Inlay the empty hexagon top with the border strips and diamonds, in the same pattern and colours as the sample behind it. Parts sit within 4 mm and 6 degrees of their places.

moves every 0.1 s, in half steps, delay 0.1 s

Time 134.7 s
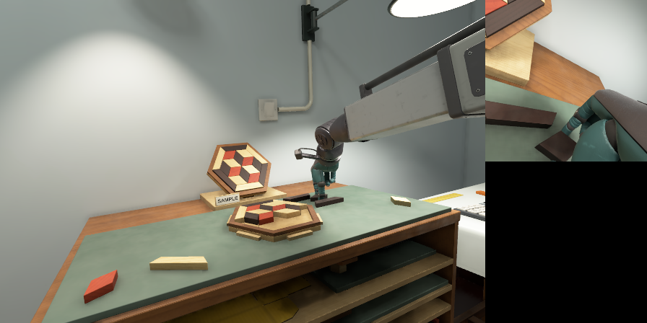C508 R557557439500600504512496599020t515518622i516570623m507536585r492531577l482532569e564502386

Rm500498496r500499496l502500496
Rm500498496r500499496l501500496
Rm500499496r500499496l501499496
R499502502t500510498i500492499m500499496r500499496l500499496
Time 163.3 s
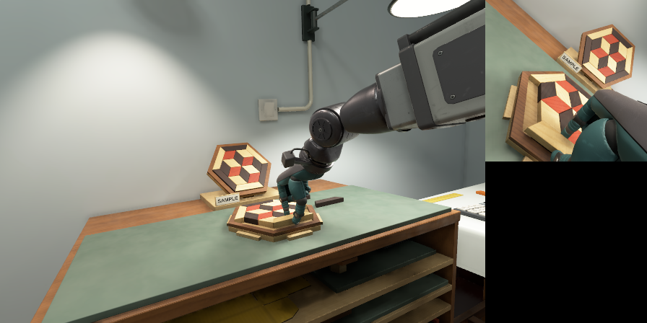C508 R524551382498600505462495592001t515532622i516563622m507533570r492528565l483531556e551495335

hold
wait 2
R501502503t501507498i501494499r500500499
R502502501t500499500i500499500r500501500
Ri500501500r499500500
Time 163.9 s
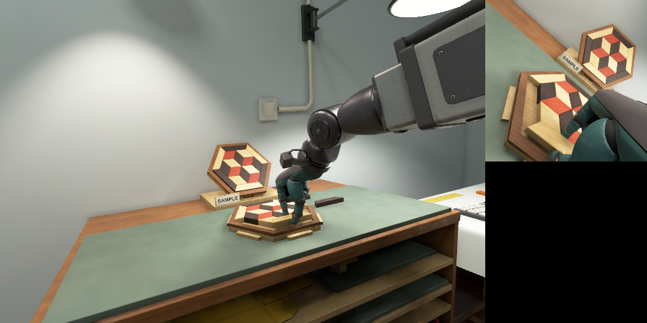C508 R523551383498600505462495592002t515531623i516563622m507533570r492528565l483531556e551496336

Rt500499500r500500499
Ri500501500r500500499
R499500502t500499500i500502500
R501488503t500495499i500506500m500500501r500500501l500500501
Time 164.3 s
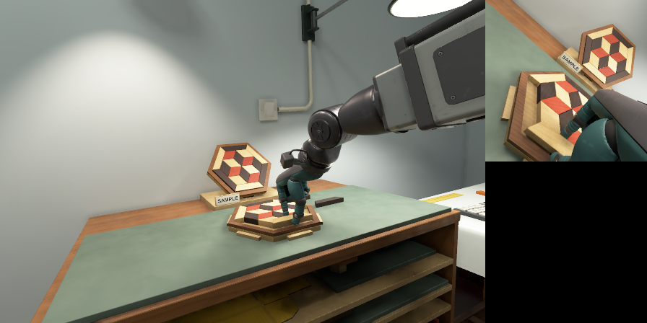C508 R523551383498600505462495592004t515529623i516564622m507533570r492529565l483531556e551496336

R507476509t500489499i500513500m500502505r500501506l500500502
R523478529m499501510r500501507l500500509
R539488552t500494500i499508500m499502512r500501504l499501511
R552496570i499502500m499501507r499502507l499501507
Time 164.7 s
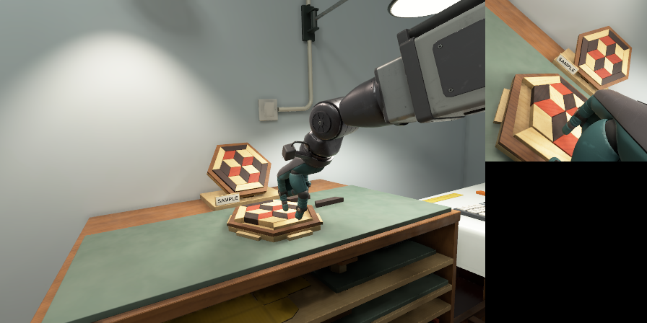C508 R526548385498600505462495592019t515521622i516575623m507534575r492529570l483531559e552493338

R561500580i500499500m500502504r499501503
R565500584500498500500m500501503r499501503l500501502
R565500584i500499500m500501503r500501503l500501502
R565500584m500501503l500501502
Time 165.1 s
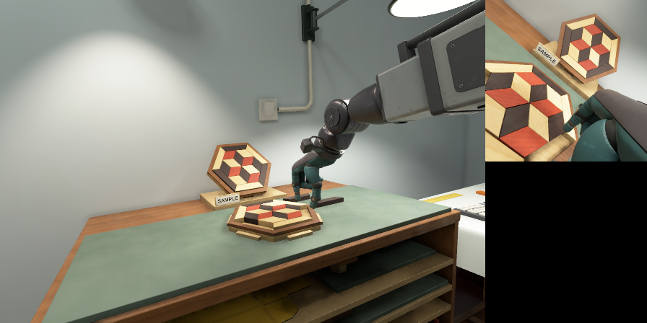C508 R538547401498600504461495592022t515519622i515576623m506535583r491531575l482532566e562493352

R566500582m500501503l501500504
R564502582r500500501
R559506578
R548516562l500500501
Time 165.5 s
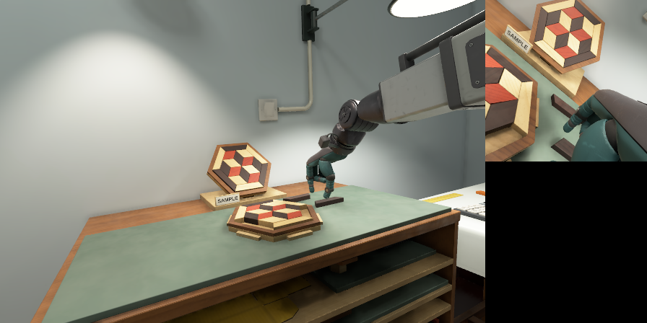C508 R552547418498600504461495592022t515519622i515576623m506536586r491532578l482532570e573493369

R534524544
R520522525
R508514512
R503506503500498500500
